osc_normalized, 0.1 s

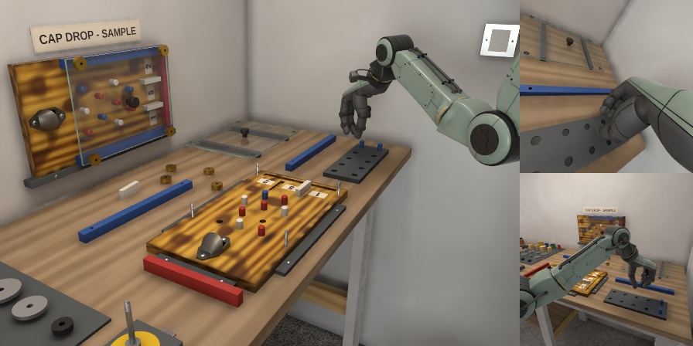R 648 55 94, 0 0 -100, 100 -3 0, 23, tips 19 35 148, 30 77 150, 8 77 150, -14 48 80. Base. Camera -375 684 455, 87 -30 -39, -32 -95 0

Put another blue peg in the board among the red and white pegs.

[0.097, -0.106, -0.007, 0.000, 0.000, 0.000, 0.61, 0.000, 0.000, 0.000, 0.000, 0.000, 0.000, 0.000, 0.000, 0.000, 0.000, 0.000, 0.000, 0.000, 0.000, 0.000]
